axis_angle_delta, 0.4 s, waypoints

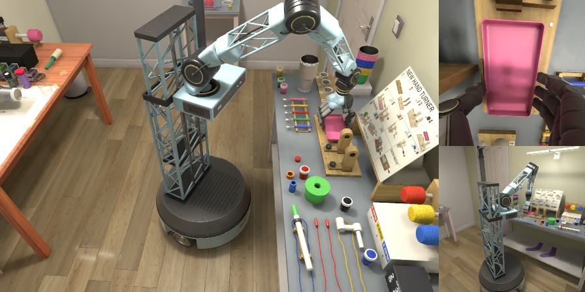R 636 287 53, -1 -1 -100, -91 -40 1, 96, tips 0 -64 176, 30 55 178, 0 55 178, -30 55 178. Base. Camera 743 -1064 1132, -35 62 -70, 88 47 -3

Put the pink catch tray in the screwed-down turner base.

position: 0.6 1.2 -0.7; rotation: -0.57 -0.59 -0.57 0.1; gripper: 8.1; thumb: 0.0 0.9 0.0; index: 0.0 -0.5 0.0; middle: 0.0 -0.6 0.0; ring: 0.0 -0.6 0.0
base: 0.0 0.0 0.0
